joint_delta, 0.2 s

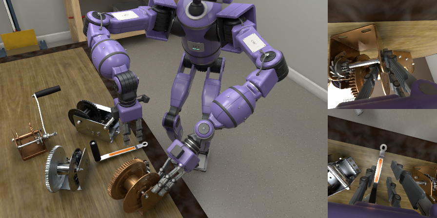R joints 131 58 -99 83 -76 76 -85, 687 -109 103, 1 0 -100, 70 71 0, 40. L joints 122 59 -107 79 -143 10 -108, 871 71 89, 73 -44 -53, 51 86 -1, 20. Torso joints 294. Camera 1415 275 907, -73 -25 -64, -32 95 1

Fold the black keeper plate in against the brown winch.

R476502495522483474517500 L557491382463510350495480
